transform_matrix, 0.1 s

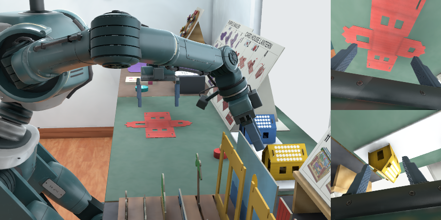R 576 -265 95, 45 -5 -89, 18 98 4, 64. L 362 133 66, 0 -27 -96, 100 1 -1, 110. Base. Camera 294 -1165 462, 7 95 -31, 100 -7 0
right matrix: -0.874 0.180 0.451 0.576 0.179 0.983 -0.045 -0.265 -0.451 0.041 -0.891 0.095; gripper: 0.064
left matrix: -0.011 1.000 -0.002 0.362 0.962 0.010 -0.274 0.133 -0.274 -0.005 -0.962 0.066; gripper: 0.110
base: 0.000 0.000 0.000

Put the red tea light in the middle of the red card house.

right matrix: -0.807 0.476 0.349 0.551 0.475 0.875 -0.093 -0.251 -0.349 0.090 -0.933 0.089; gripper: 0.061
left matrix: -0.010 1.000 0.000 0.361 0.894 0.009 -0.449 0.185 -0.449 -0.005 -0.894 0.065
